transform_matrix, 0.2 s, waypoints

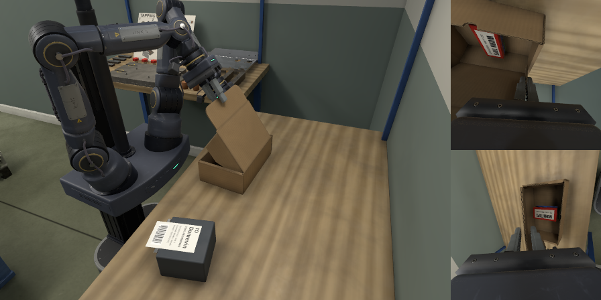R 401 48 1090, 59 0 -81, -81 -1 -59, 20. L 422 172 981, 72 2 -69, -8 99 -6, 2. Base. Camera 809 -653 1471, -40 72 -57, 88 47 -3
right matrix: 0.008 -0.811 0.585 0.401 -1.000 -0.009 0.002 0.048 0.003 -0.585 -0.811 1.090; gripper: 0.020
left matrix: -0.690 -0.083 0.719 0.422 -0.102 0.995 0.017 0.172 -0.717 -0.062 -0.694 0.981; gripper: 0.002
base: 0.000 0.000 0.000

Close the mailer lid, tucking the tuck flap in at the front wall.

right matrix: 0.009 -0.810 0.586 0.405 -1.000 -0.009 0.003 0.048 0.003 -0.586 -0.811 1.084
left matrix: -0.691 -0.082 0.718 0.423 -0.105 0.994 0.013 0.172 -0.715 -0.066 -0.696 0.980; gripper: 0.000
base: 0.000 0.000 0.001
